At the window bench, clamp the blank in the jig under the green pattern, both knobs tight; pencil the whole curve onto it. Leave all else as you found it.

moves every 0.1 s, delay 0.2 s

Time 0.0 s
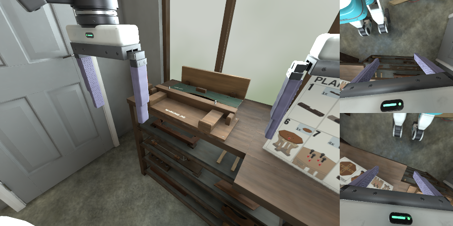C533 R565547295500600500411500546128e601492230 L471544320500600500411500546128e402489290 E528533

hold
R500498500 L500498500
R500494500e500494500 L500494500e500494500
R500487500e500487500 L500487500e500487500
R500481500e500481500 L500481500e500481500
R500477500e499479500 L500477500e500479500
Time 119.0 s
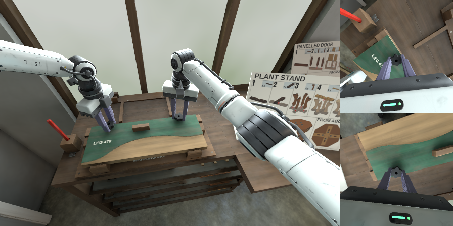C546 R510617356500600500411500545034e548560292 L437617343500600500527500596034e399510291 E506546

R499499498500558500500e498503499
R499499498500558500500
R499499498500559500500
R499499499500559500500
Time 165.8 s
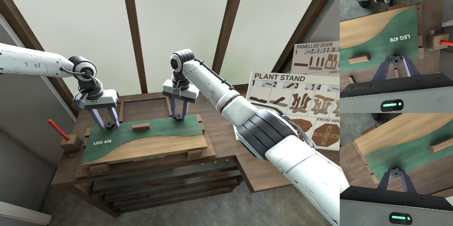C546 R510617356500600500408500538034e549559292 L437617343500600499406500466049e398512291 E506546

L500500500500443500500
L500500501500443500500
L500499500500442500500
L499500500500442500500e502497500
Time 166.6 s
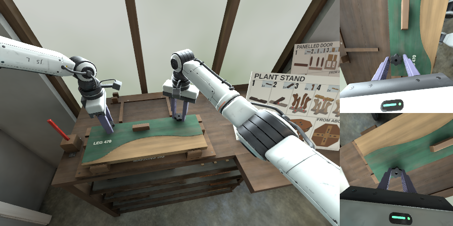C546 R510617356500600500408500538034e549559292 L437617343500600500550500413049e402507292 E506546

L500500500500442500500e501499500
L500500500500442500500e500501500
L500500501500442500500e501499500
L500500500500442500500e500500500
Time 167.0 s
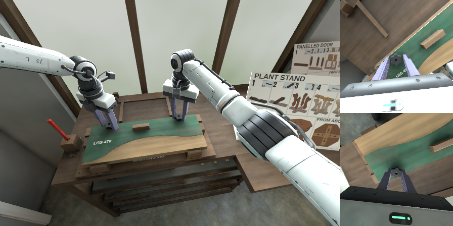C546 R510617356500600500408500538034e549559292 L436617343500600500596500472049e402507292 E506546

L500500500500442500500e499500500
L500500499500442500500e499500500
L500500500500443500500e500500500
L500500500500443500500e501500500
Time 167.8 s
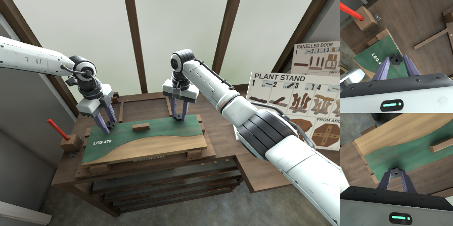C546 R510617356500600500408500538034e549559292 L436617343500600500503500600049e401507291 E506546

hold
hold
L500500499499500500465
hold
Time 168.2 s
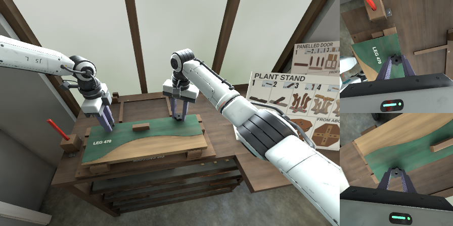C546 R510617356500600500408500538034e549559292 L436617343500600500492500600035e402507291 E506546

hold
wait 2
L500500499500525500500
L500500499500549500500e491510499
L500500499500557500500
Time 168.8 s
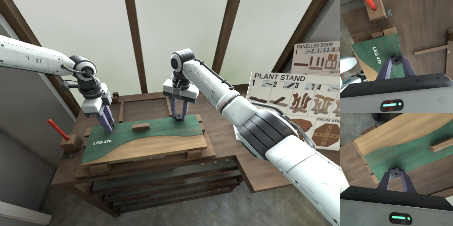C546 R510617356500600500408500538034e549559292 L436617343500600500496500600034e402507291 E506546

L500500499500558500500
L500500499500558500500e493509499
L500500499500558500500
L500500499500558500500e493510499
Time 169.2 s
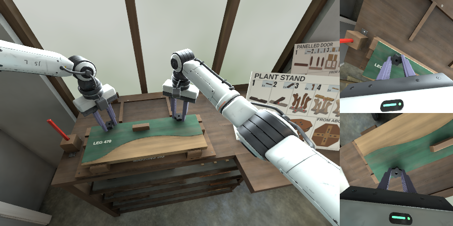C546 R510617356500600500408500538034e549559292 L436617343500600500580500560034e398512291 E506546

L500500499500558500500
L500500499500558500500
L500500499500558500500
L500500499500558500500
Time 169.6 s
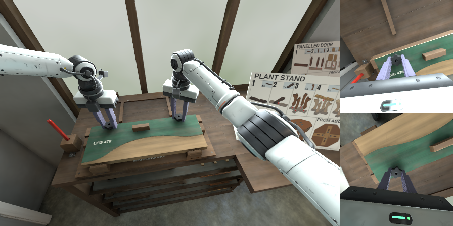C546 R510617356500600500408500538034e549559292 L437617343500600500597500478034e396515290 E506546

L500500499500559500500
L500500499500559500500e500500500
L500500499500558500500
L500500499500558500500e500498499
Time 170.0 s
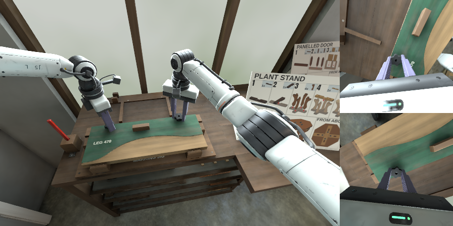C546 R510617356500600500408500538034e549559292 L437617343500600500555500416034e395516290 E506546

L500500499500558500500
L500500499500558500500e500498499
L500500499500558499500
L500500499500558500500e499499499
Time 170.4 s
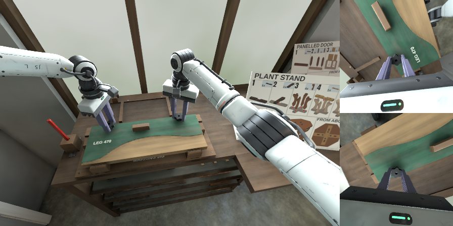C546 R510617356500600500408500538034e549559292 L436617343500600500471500404034e395516290 E506546

L500499499500558500500
L500499499500558500500e500499500
L500499499500558500500
L500499499500558500500e500499500
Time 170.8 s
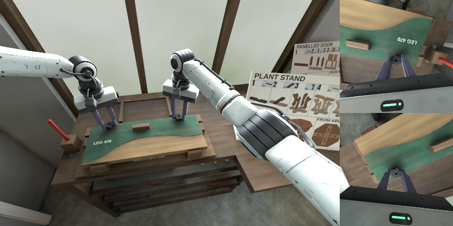C546 R510617356500600500408500538034e549559292 L436617343500600500408500460034e395516290 E506546

L500499499500554500515
L500499499500534500500
L500499499500513500500
hold
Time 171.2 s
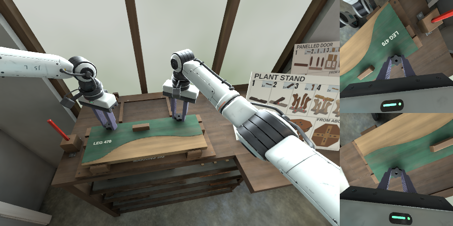C546 R510617356500600500408500538034e549559292 L436617343500600500408500538034e395516290 E506546

hold
hold
L500500501500495500500
L500500501500475500500
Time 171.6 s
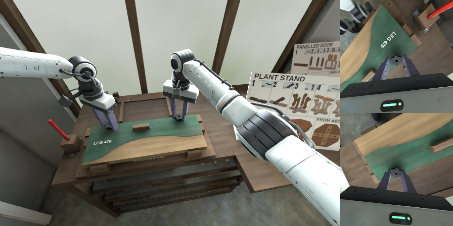C546 R510617356500600500408500538034e549559292 L436617343500600500410500543049e395516290 E506546

L501500500500454500500
L501500500500445500500
L500500500500443500500
L500500501500442499500
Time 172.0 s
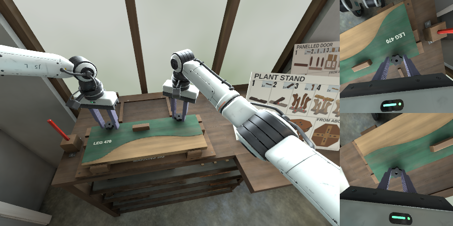C546 R510617356500600500408500538034e549559292 L437617343500600500400500498049e396515291 E506546

L499500500500442499500
L500499500500442500500
L500500499500442500500
L500500500500442500500
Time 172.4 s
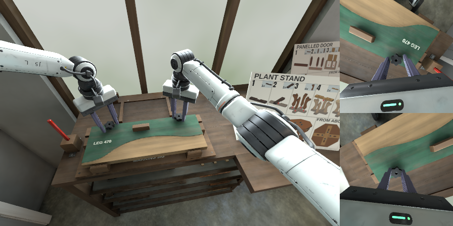C546 R510617356500600500408500538034e549559292 L437617343500600500446500416049e400510291 E506546

L500500500500442500500e502498500
L500499501500443500500
L500500500500443500500e499502500
L501500500500442500500e499501500
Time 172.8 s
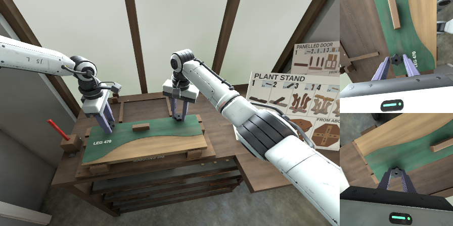C546 R510617356500600500408500538034e549559292 L436617343500600500530500405049e402507292 E506546

L499501499500442500500e497502499
L500500500500442500500
L500500500500442500500e500500500
L500499501500443500500e499501500
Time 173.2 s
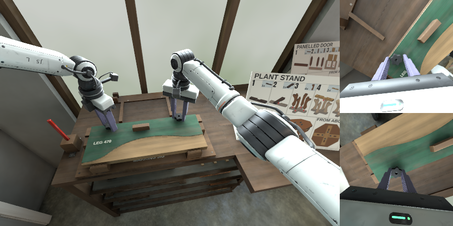C546 R510617356500600500408500538034e549559292 L437617343500600500592500462049e402507292 E506546

L499500500500443500500e498501499
L501500500500442500500e500500500
L501500499500442500500e500500500
L500500500500442500500e500499500
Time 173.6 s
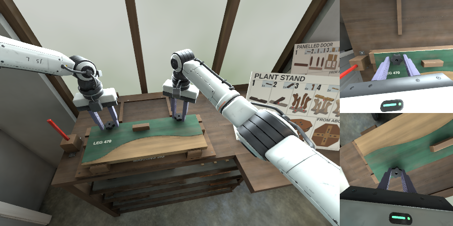C546 R510617356500600500408500538034e549559292 L436617343500600500593500536049e402507292 E506546

L500500500500442500500e500499500
L500500500500442500500e499502500
L500500500500446500460e500501500
L500500500500467500460
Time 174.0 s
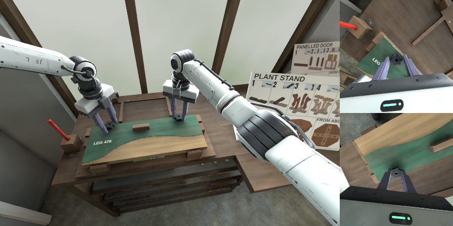C546 R510617356500600500408500538034e549559292 L437617343500600500532500595049e402507292 E506546

L500500500500488500460
hold
L500500500500500500460
L500500499500501500490
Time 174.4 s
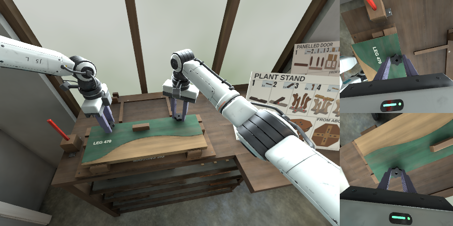C546 R510617356500600500408500538034e549559292 L437617343500600500491500600035e402507291 E506546

L500500499500501500490
L500500499499500500490
hold
hold
